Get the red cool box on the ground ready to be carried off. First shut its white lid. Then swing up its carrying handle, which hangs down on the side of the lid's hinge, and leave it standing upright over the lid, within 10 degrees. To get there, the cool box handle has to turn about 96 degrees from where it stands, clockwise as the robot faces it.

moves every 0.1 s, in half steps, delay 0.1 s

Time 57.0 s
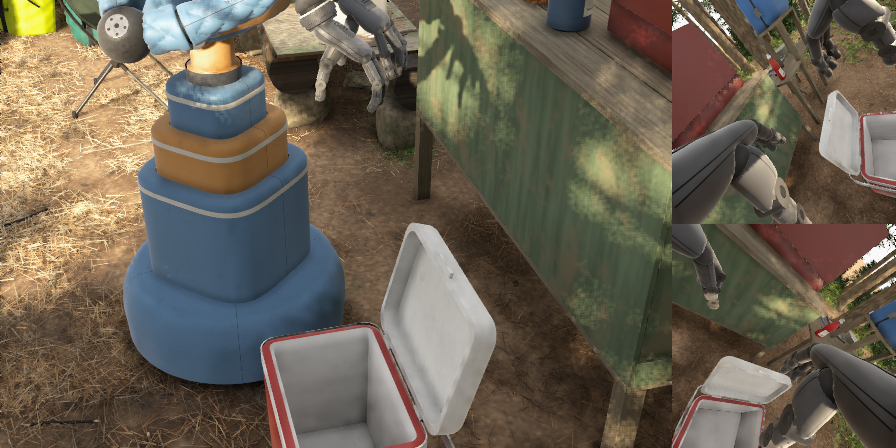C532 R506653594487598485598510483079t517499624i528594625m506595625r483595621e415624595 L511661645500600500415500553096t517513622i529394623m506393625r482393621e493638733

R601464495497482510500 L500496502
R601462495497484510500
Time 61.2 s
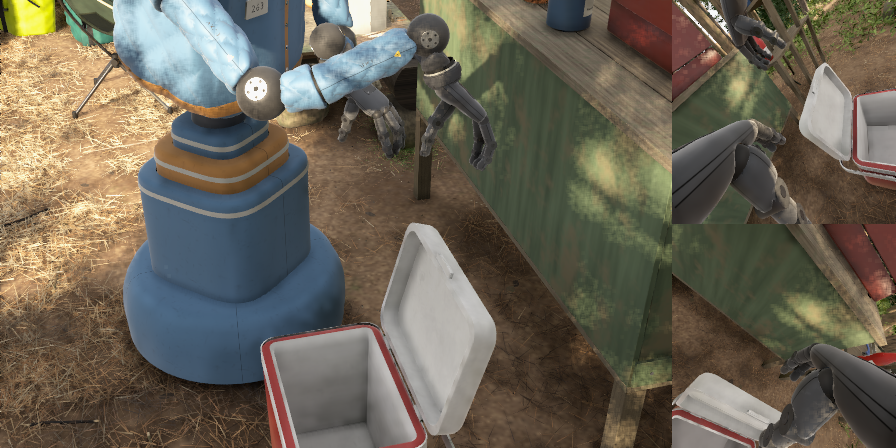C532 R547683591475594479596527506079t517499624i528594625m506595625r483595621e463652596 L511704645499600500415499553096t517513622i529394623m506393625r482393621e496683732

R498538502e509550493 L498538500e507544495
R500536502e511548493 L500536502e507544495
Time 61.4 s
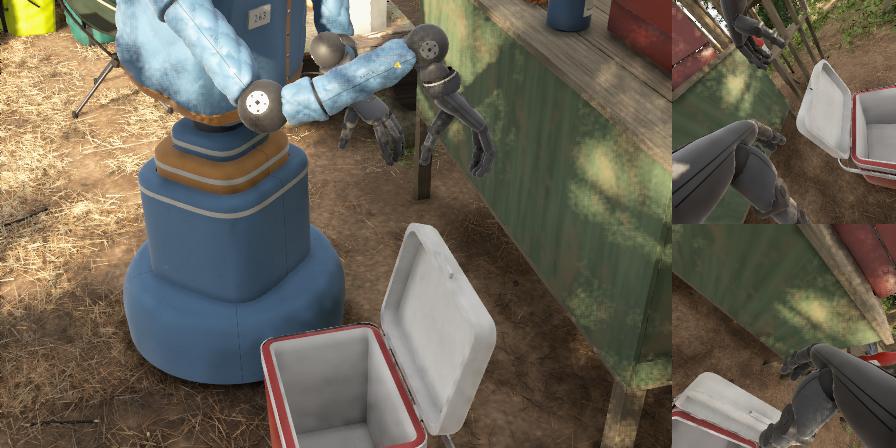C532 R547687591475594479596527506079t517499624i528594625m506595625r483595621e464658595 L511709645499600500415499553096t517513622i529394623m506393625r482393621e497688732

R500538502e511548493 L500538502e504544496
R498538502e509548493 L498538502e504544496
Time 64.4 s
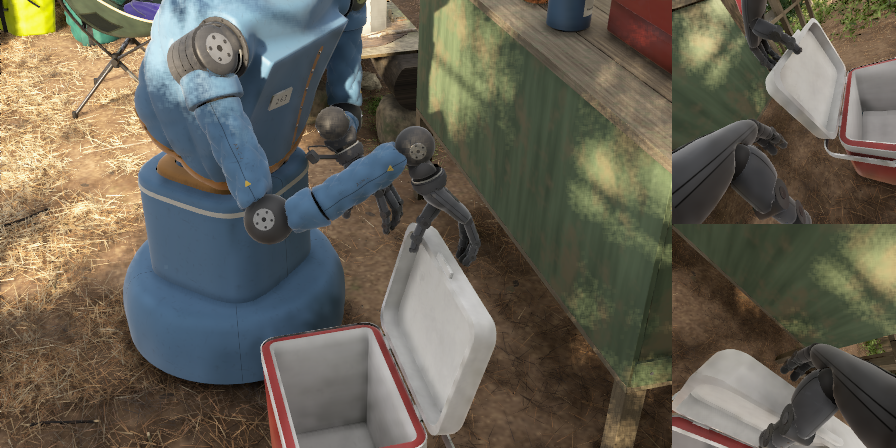C532 R543733590476595478596526506079t517499624i528594625m506595625r483595621e463711587 L512751645494600495413497549083t517503624i528404625m506403625r483403621e500730732

R435484486502500478500 L510578497480480522500t500491501i500505501m500503500r501506500e494500540
R425486483504498474500 L510574497480478522500t500499500i500502500m500501500r500501500e499500534
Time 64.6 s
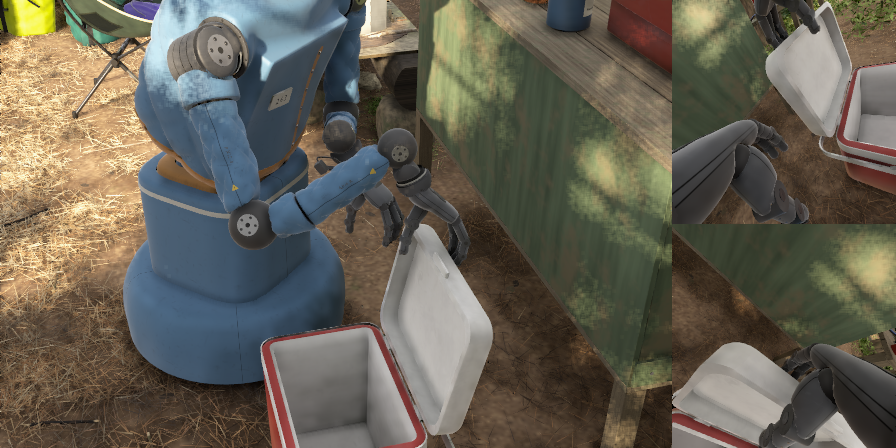C532 R535732589486597479598516507079t517499624i528594625m506595625r483596621e450714585 L513762644484598486409491541069t517496624i527411625m506410625r484411621e498730739

R413492480505498472500 L510570497480478522500t500498500i500501500m500501500r500502500
R406498479503500470500r500498500 L510566497480478522500t500484500i499509500m500506500
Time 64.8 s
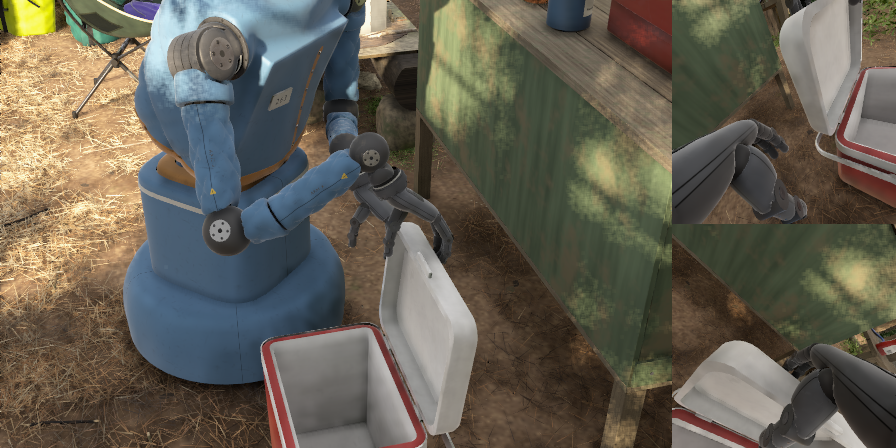C532 R526731586496598480600505508079t517499624i528594625m506595625r483596621e436716584 L514770643477594477407486534069t517496624i527411625m506409625r484411621e497730742

R406506479503502468500 L512562497482478522500t500500499i500501500m500502500
R408512479503502468500r500497500e325456502 L513558495484478523500t500497500i500502500m500502500
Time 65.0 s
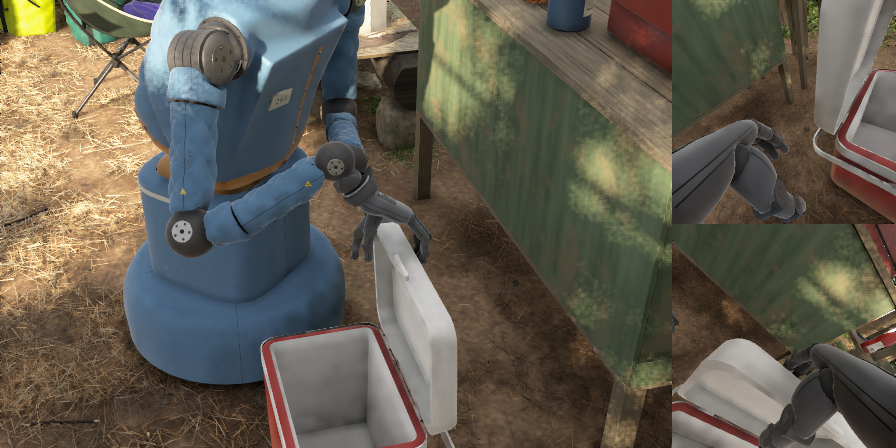C532 R519731585506598481600496508079t517499624i528594625m506595625r483596621e427716584 L515775643472591470406481529057t517488624i527416625m506413625r484412621e496730743

R415518482503502470500e336424489 L510550497486478521500t500507499i500497499m500499500
R425522485505500472500e361418499 L510542497486480519500
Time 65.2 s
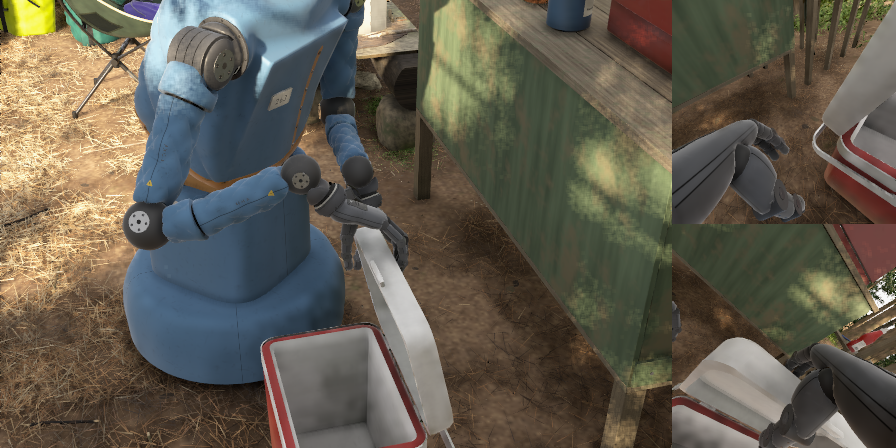C532 R508733582520596482598481507079t517499624i528594625m506595625r483594621e399706584 L516783641467586461406473521061t517491624i527415625m506413625r484412621e495730743

R429526485504500474500r500501500 L513540495486482517500i500498500
R427534485504502474500 L513538495486480517500
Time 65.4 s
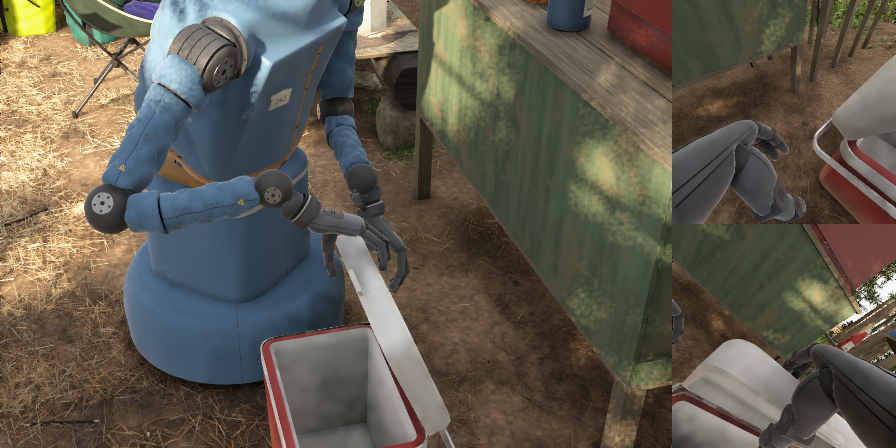C532 R500736581529594484596471507079t517499624i528594625m506595625r483593621e386698586 L517787641464581454407468516064t517494623i527413624m506412625r484412621e494730743

R427540485505502472500 L511538495486478519500
R425550485503502470500 L513538495486478521500
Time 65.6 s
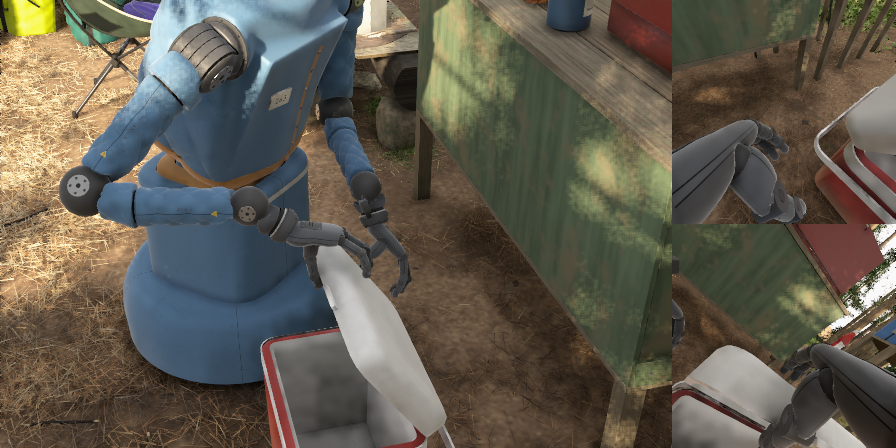C532 R495739579536592485593464506080t517498624i528594625m506595625r483594621e381695588 L518790640463578449408463512065t517494623i527413625m506412625r484412621e494730743

R427558483503502468500 L514538495486478523500
R431564484505504468500 L515534493486476525500e511502485
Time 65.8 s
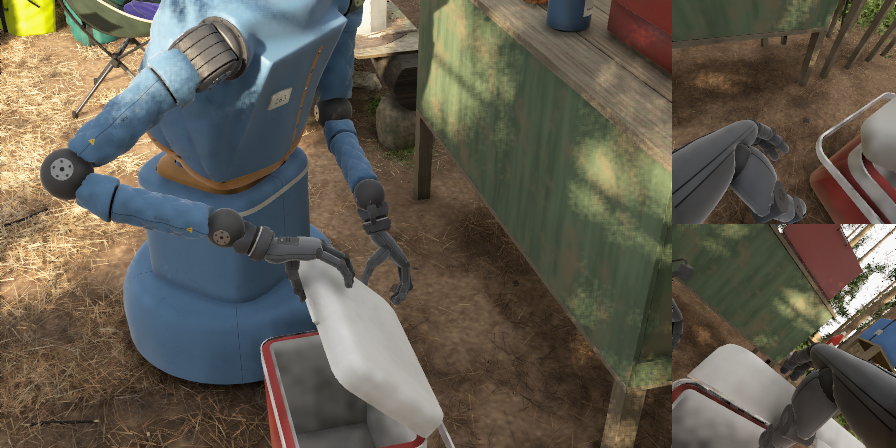C532 R487745577547587486588453505080t517498624i528594625m506595625r483595621e373687591 L519795639461571442410456506065t517494623i527413625m506412625r484412621e493730742

R435570486505504468500 L515532491486476525500
R441576489505504468500t500502500 L517528492486476523500
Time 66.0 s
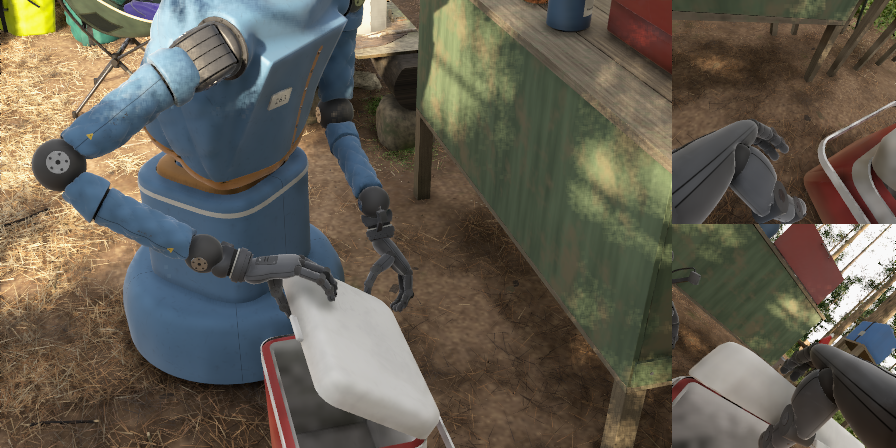C532 R478754575559580487580441502081t517497623i528594625m506595625r483595621e372681587 L521799637460562433416446500065t517494623i527413625m506412625r484412621e495730739

R449578489507502469500 L515526493486476525500
R461576492507502470500t500503500 L515522493486478525500
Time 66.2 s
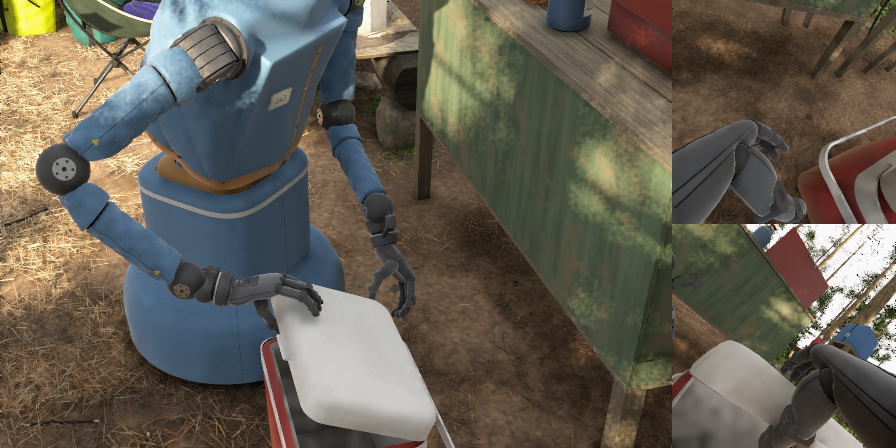C532 R472763574568572488573431500080t517498623i528594625m506595625r483595621e375686587 L523802636461555426422438495065t517494623i527413625m506412625r484412621e495730738

R470570495506502474500 L517520492488478525500
R482560498506502478500 L517516490488478525500
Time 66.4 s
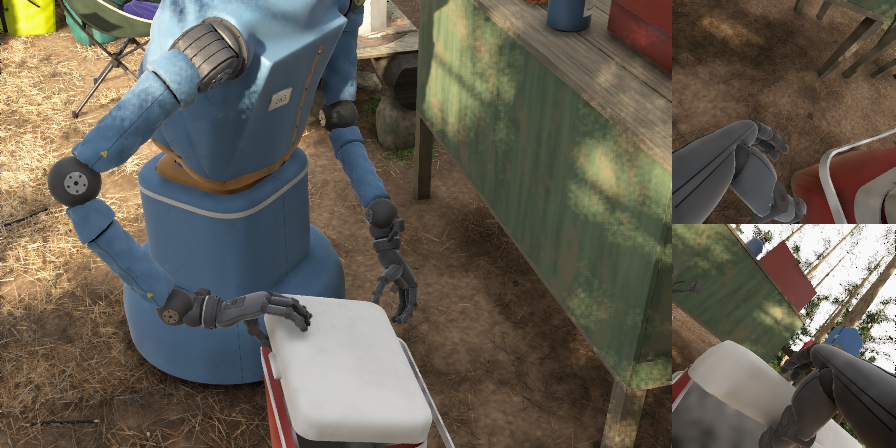C532 R470769573574567489567426498080t517498623i528594625m506595625r483595621e377690588 L524804635462549422427432494065t517494623i527413625m506412625r484412621e496730737

R488550501506502482500t500503501 L517514490488478525500
R484528499507500491500 L517510492487478527500
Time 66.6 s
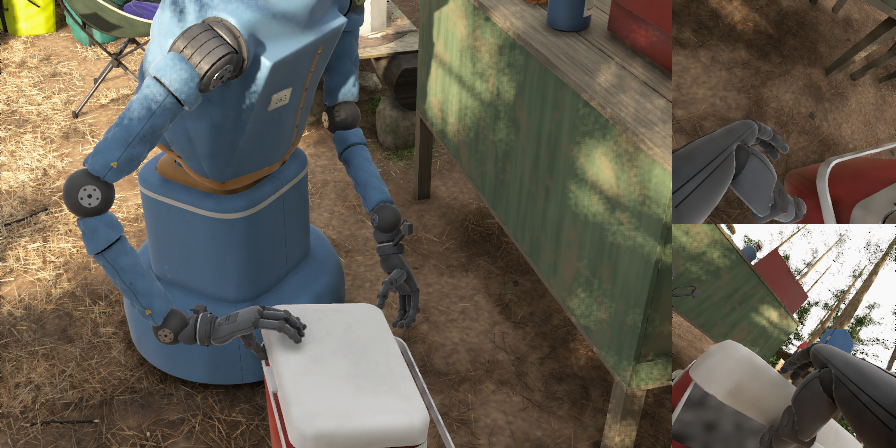C532 R468775572579561490561421496080t516498623i528594625m506595625r483595621e381698592 L526806634464542416434425491065t517494623i527413625m506412625r484412621e498730735

R480510494508500497500 L515508491487478527500
R479502492506502501500 L517506490485478527500
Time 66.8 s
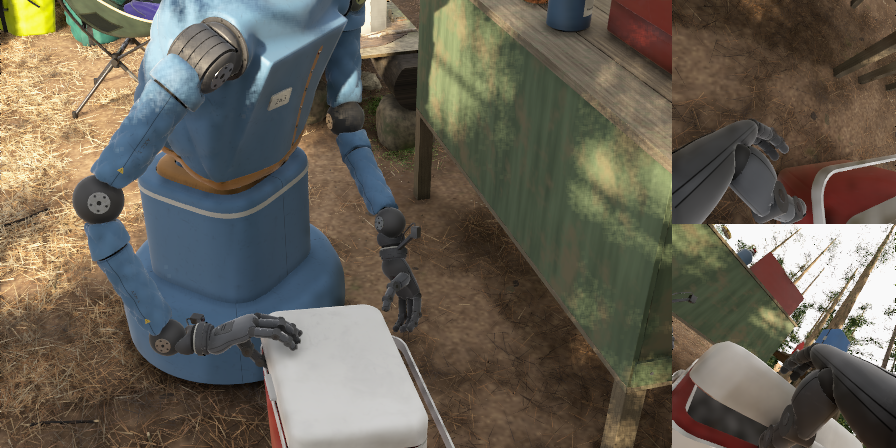C532 R466778572580559491559419494080t516498624i528594625m506595625r483595621e384703593 L528807633467534412443418490065t517494623i527413625m506412625r484412621e500730733

R476506494504500504500 L517502488485480527500
R476512494501500510500 L519498490487480527500
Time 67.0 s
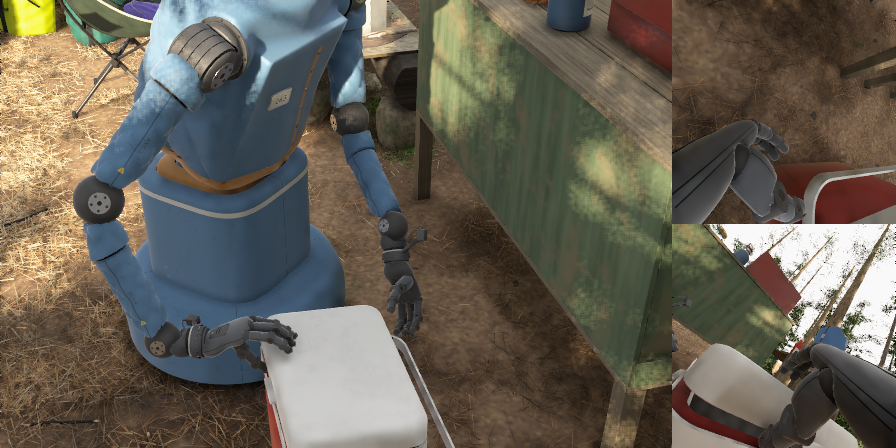C532 R463779571580560493559420492079t516499624i528594625m506595625r483595621e384702593 L531807631473524407455411490065t517494623i527413625m506412625r484412621e505730731

R480520496499500516500 L517496490488480525500
R488526499499498516500t500499500 L515496491490484521500e531496491
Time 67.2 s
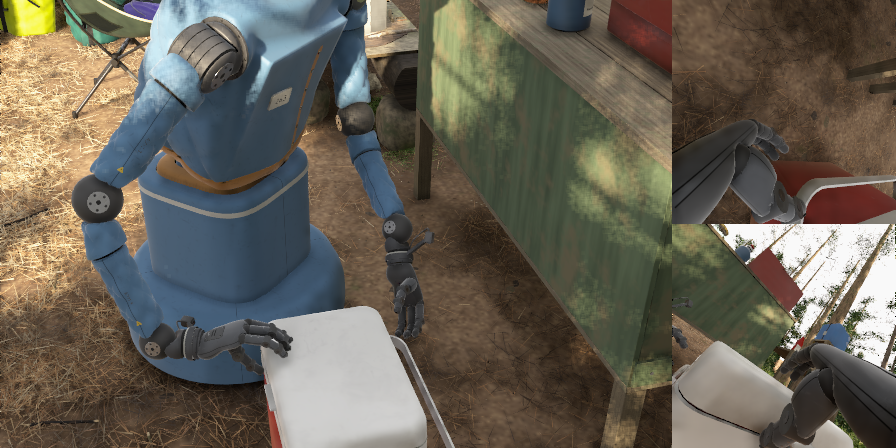C532 R460782570576564492564423492078t517501624i528594625m506595625r483595621e384702593 L533807629478517404465407491065t517494623i527413625m506412625r484412621e508729730

R496526500501498512500 L511496495492488517500
R502522500 L508494497495492510500
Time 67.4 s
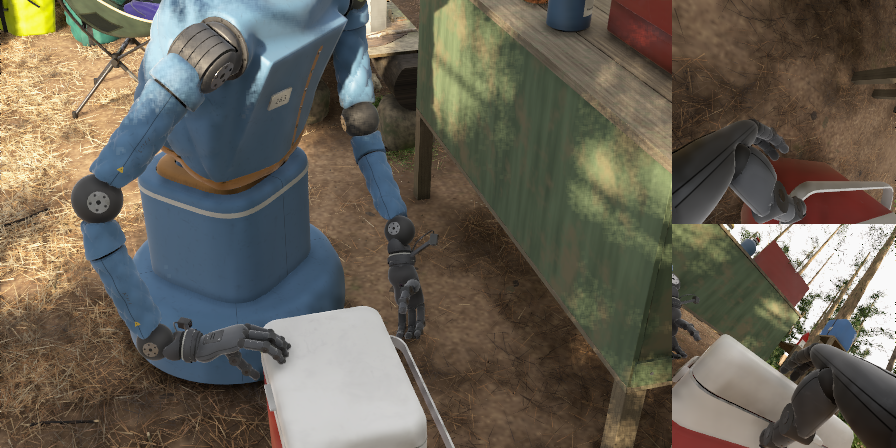C532 R460785570573568493567426492078t517500624i528594625m506595625r483595621e385702592 L535807628482513403472404493065t517494623i527413625m506412625r484412621e511729729

R502516502 L502494498498498504500
R500512502i500498500 L500496500
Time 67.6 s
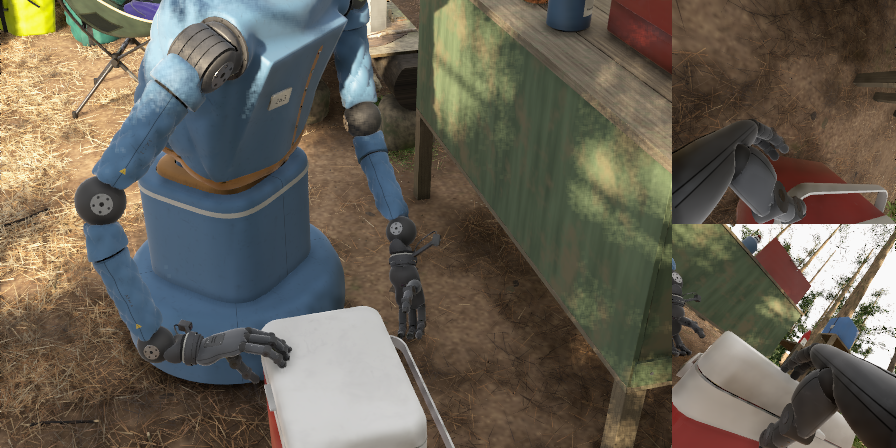C532 R460786570574567493567426492081t517499624i528597625m506597624r483595621e385703592 L535806628483512402473404493065t517494623i527413625m506412625r484412621e511729729

Rm500497501
R502508502i500495501m500496501
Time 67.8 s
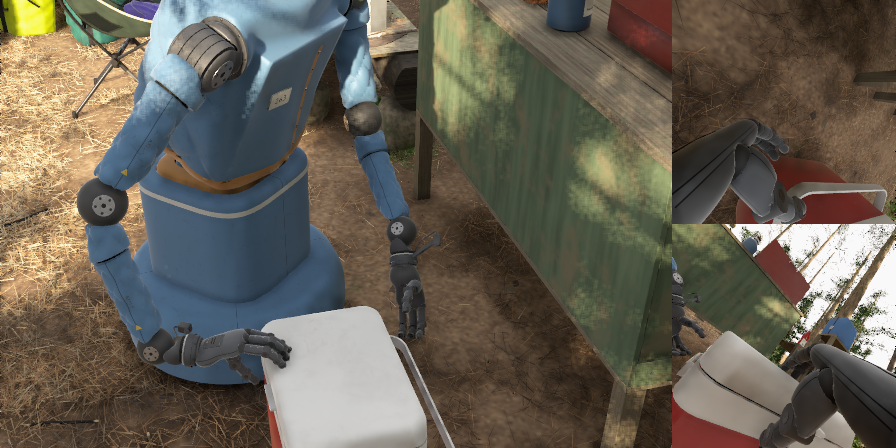C532 R460786570574567493566425493082t517499624i528598624m506598624r483596621e386704593 L535807628483512402474404493065t517494623i527413625m506412625r484412621e511729729

Rm500495501r500498501
R500504502t500495500i500498501m500499501r500502501 L498496498
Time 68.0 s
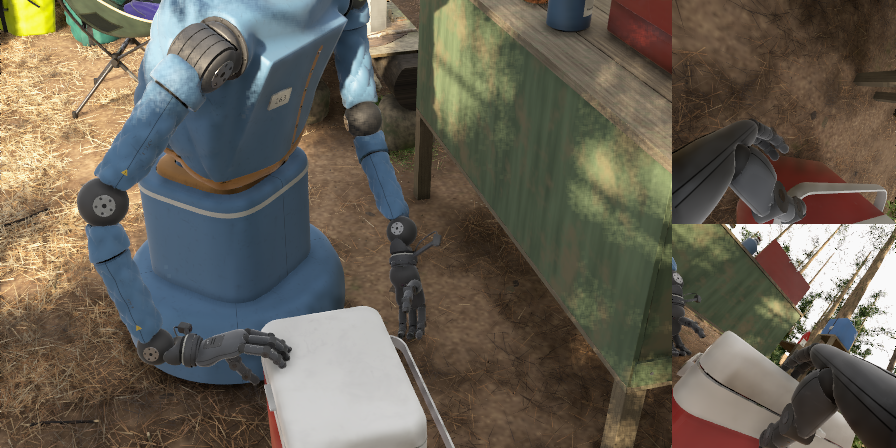C532 R460786570574567493566425493083t517499624i528598624m506598624r483596621e386704593 L535807628483512402474404493065t517494623i527413625m506412625r484412621e511729729

R494484499t500490498i500501501m500505501r500505501 L495496486
R482460496t500489498i500503501m500509501r499509500 L493496469
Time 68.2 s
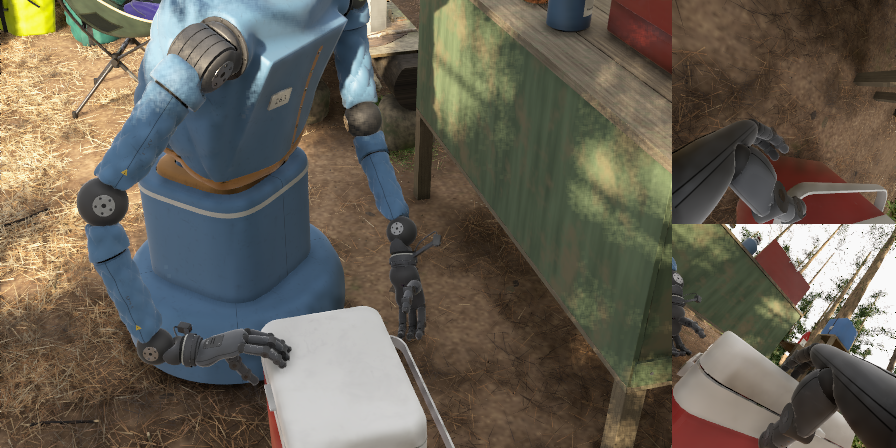C532 R459786570574567493566426493086t516496624i528598624m506599624r483598621e386704593 L535807628483512402474404493065t517494623i527413625m506412625r484412621e511729729

R459442490i501505499r499509500 L490494459
R439440488i501506498 L488492453e511490449
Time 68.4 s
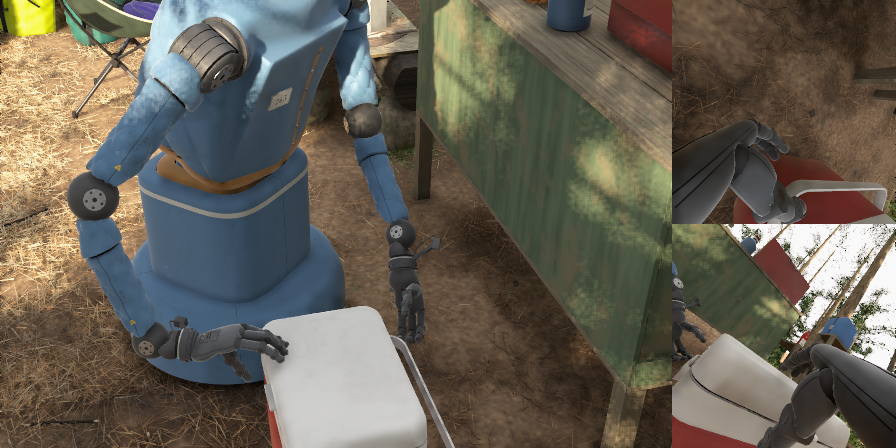C532 R457781569573568493568427492096t516489622i529601625m506605625r482604621e383700591 L534807624482512402474404493065t517494623i527413625m506412625r484412621e511729725

R437446486r500502500 L492494455e521486450
R447454489m500500499 L496494459e523484452
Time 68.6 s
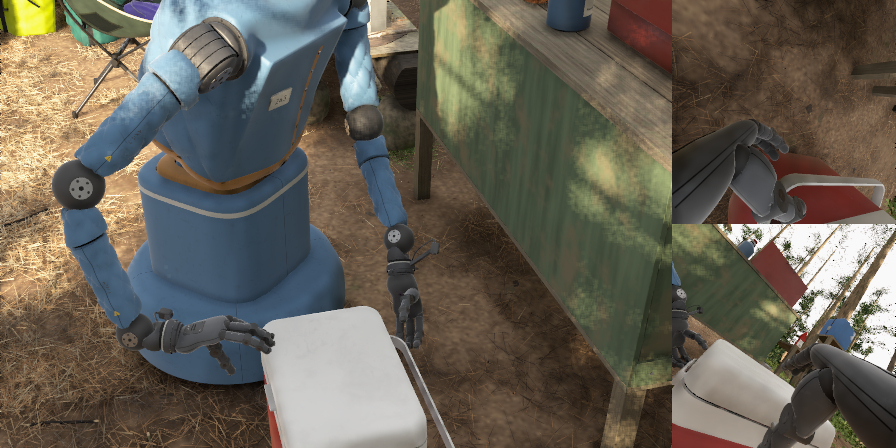C532 R449775568573568493568427492096t516487622i529601625m506607625r482608621e378693589 L533806618482511402474404494065t517494623i527413625m506412625r484412621e512728720

R470472493 L493490463e516486459
L495484471500502500500e513490473
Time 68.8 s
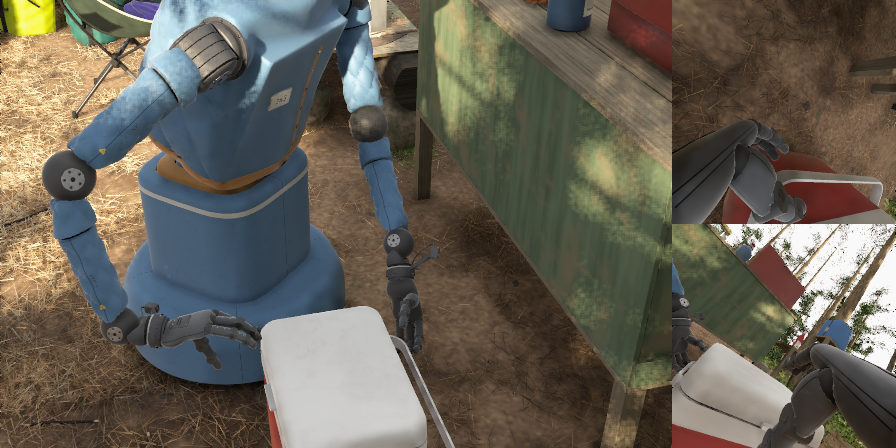C532 R444771567573568494568427492096t516487622i529602625m506607625r482607621e375687587 L532806614483511402474404493065t517494623i527413625m506412625r484412621e514726716

L499468484498506500500e514500505
R500498502 L502452498496510500500e513506535
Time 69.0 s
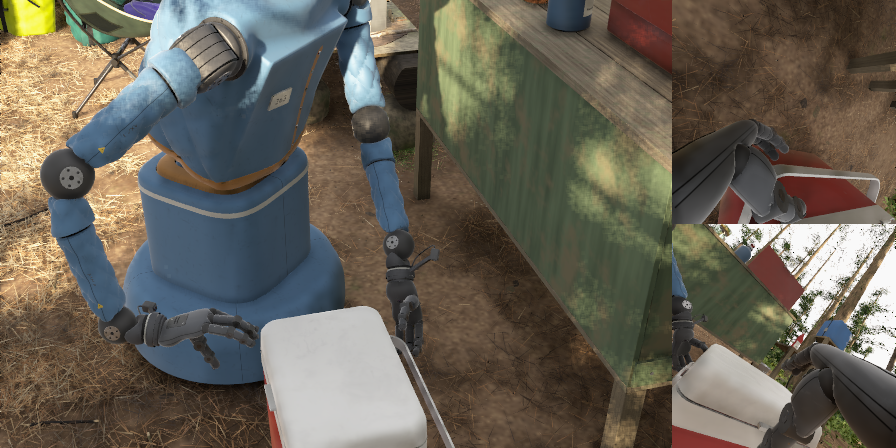C532 R444771567573568493568427492096t516487622i529602625m506607624r482607621e375686587 L532804611481511402474404494065t517494623i527413625m506412625r484412621e515725713

L502436504496516500500
L498422504494524499500
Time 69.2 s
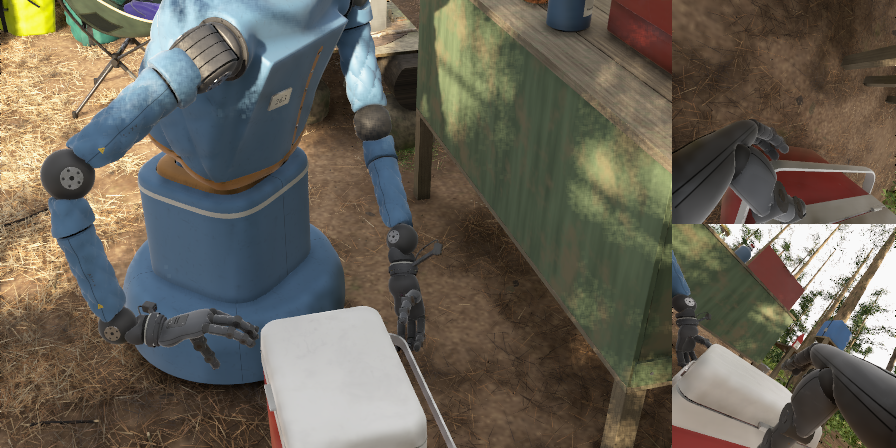C532 R444771567573568493568427492096t516487622i529602625m506607624r482607621e375686587 L532797611475510404473404497065t517494623i527413625m506412625r484411621e517726719

L490414501492528499500m500501500
L482412498492530501500
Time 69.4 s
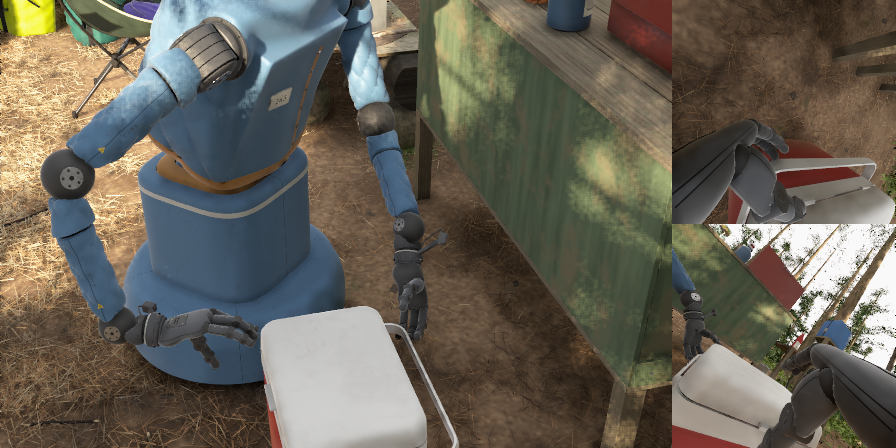C532 R444771567573568493568427492096t516487622i529602625m506607624r482607621e375686587 L531788611466508406472404502065t517494623i527413625m506412625r484411621e520727724

L472412495494530503500r500502500e542490522
L467414493494530503500r500501500
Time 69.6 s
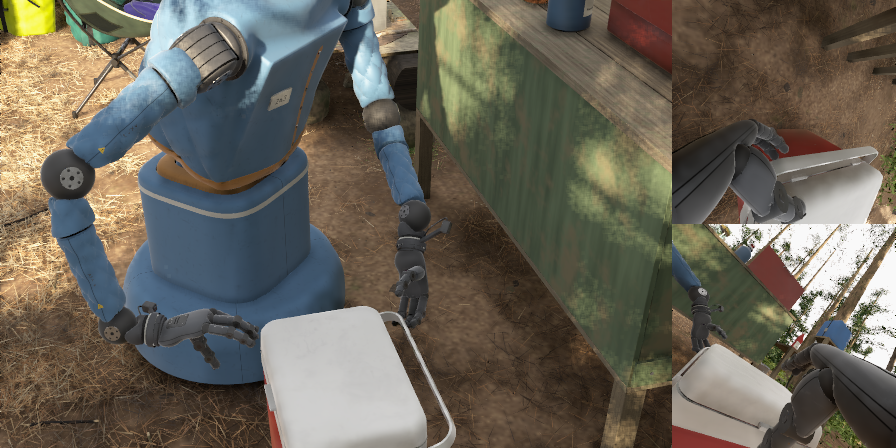C532 R444771567573568493568427492096t516487622i529602625m506607624r482607621e375686587 L528779611456505411474404507065t517494623i527413625m506412625r484412621e525726727

L459420492496530504500m500501500
L453426490496530504500
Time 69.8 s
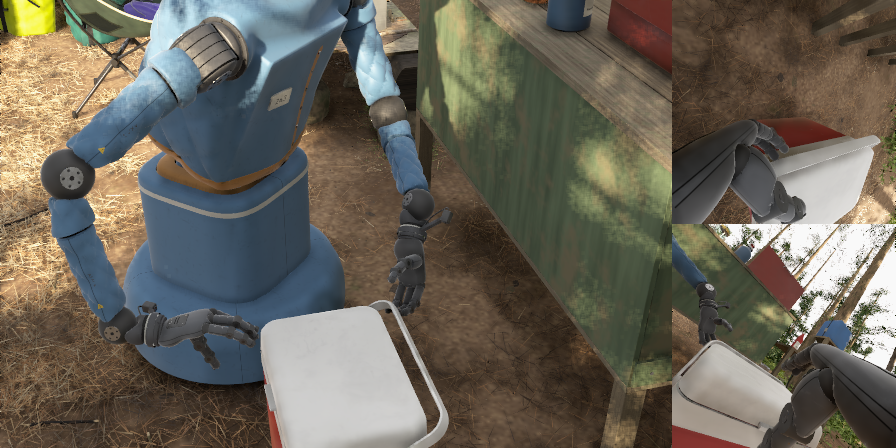C532 R444771567573568493568427492096t516487622i529602625m506607624r482607621e375686587 L524770610446504416476404511065t517494623i527413625m506413625r484412621e528725728

L447434487495532506500
L441440485497530508500
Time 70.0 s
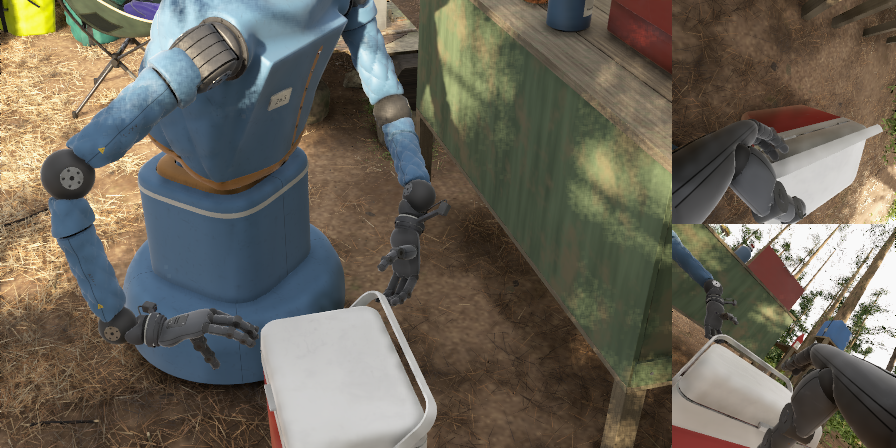C532 R444771567573568493568427492096t516487622i529602625m506607624r482607621e375686587 L518763609436501423479403515065t517494623i527413625m506413625r484412621e530724726

L439448484499528508500
L439458484499526506500r500502500
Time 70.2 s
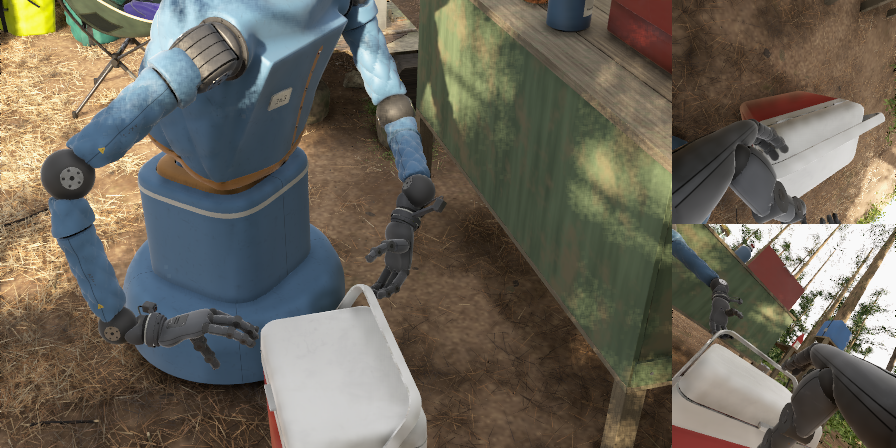C532 R444771567573568493568427492096t516487622i529602625m506607624r482607621e375686587 L511758607429499430484403517065t517494623i527413625m506413625r484412621e531723723

L445470485499522506500
L449478485499518506500
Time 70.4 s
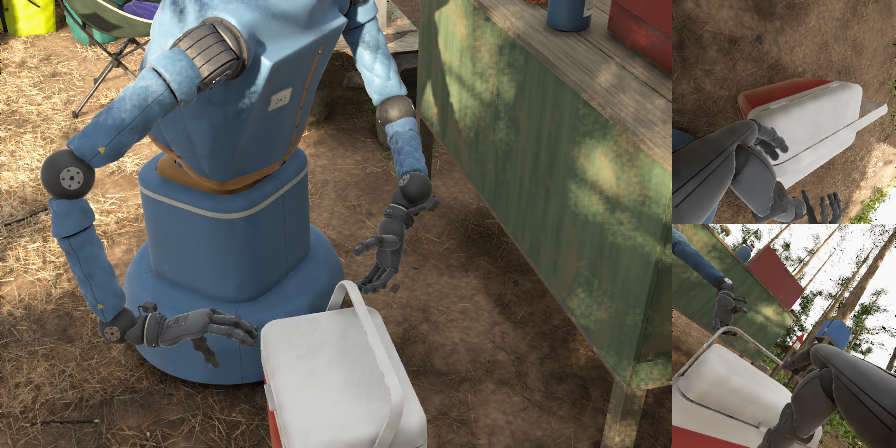C532 R444771567573568493568427492096t516487622i529602625m506607624r482607621e375686587 L504754606423498436487403519065t517494623i527413625m506413625r484413621e531722719

L457484488501516506500r500499500e501492468
L463488489502514504500r500499500
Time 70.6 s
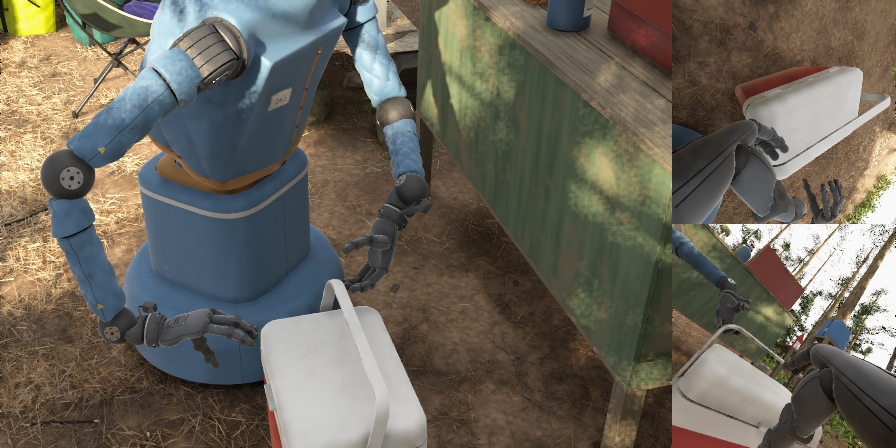C532 R444771567573568493568427492096t516487622i529602625m506607624r482607621e375686587 L500753605420496440490402519065t517494623i527413625m506413625r484413621e530722718

L470494493502510502500
L476492494500508502500
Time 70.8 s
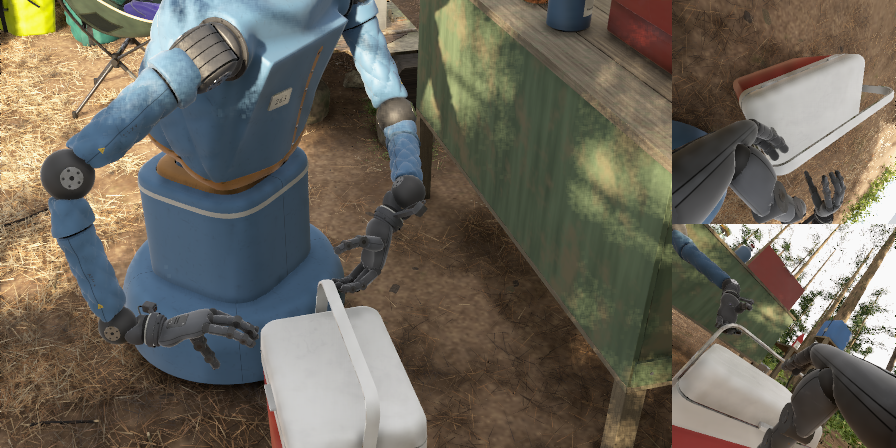C532 R444771567573568493568427492096t516487622i529602625m506607624r482607621e375686587 L496752604417496444492402519065t517494623i527413625m506413625r484413621e531721715

L482496496500506502500
L486496497500504502500
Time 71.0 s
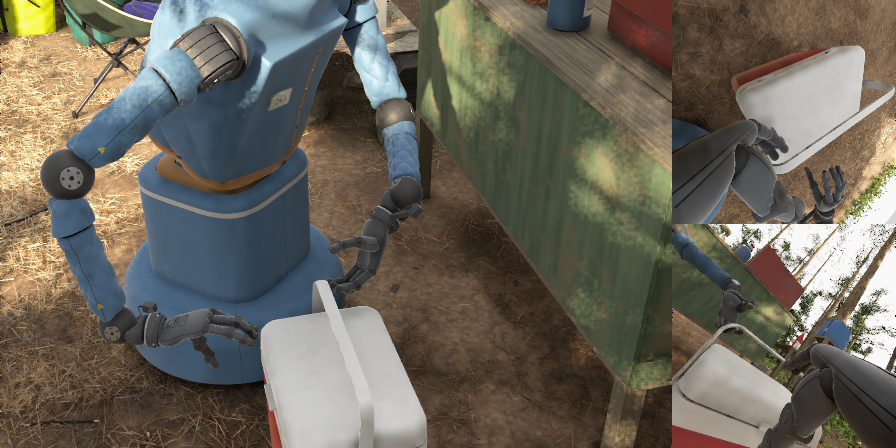C532 R444771567573568493568427492096t516487622i529602625m506607624r482607621e375686587 L494752603416495447494402519065t517494623i527413625m506413625r484413621e530721712

hold
hold
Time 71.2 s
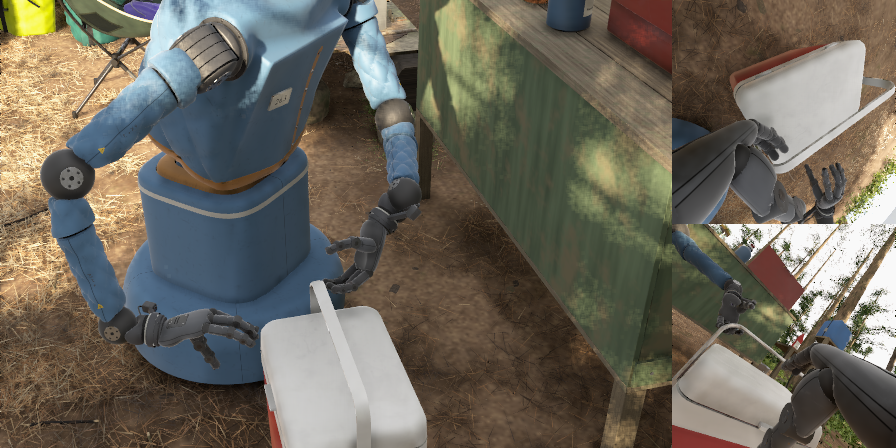C532 R444771567573568493568427492096t516487622i529602625m506607624r482607621e375686587 L493752603415495447495402519065t517494623i527413625m506413625r484412621e529721711

hold
L507492509t500505500i500495500m500495500r500495500
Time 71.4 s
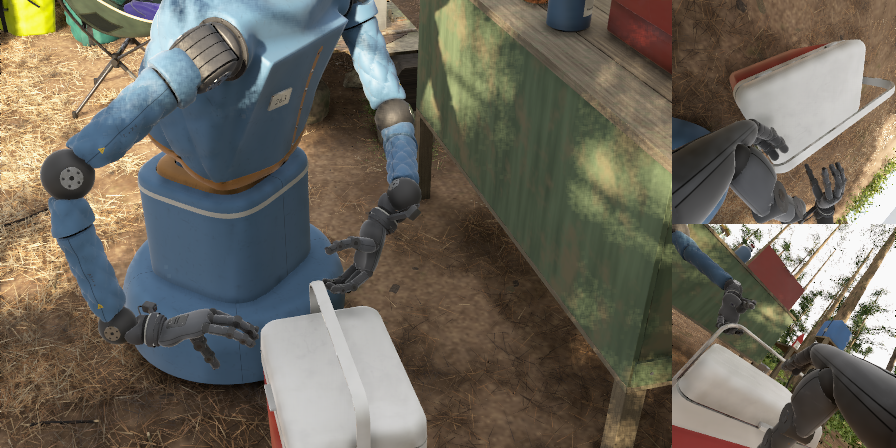C532 R444771567573568493568427492096t516487622i529602625m506607624r482607621e375686587 L493752603415495447494402519065t517494623i527413625m506413625r484412621e529721711

L512482517t500511500i501490500m500489500r499489500
L509468529t500515500i501488500m500485500r499488500
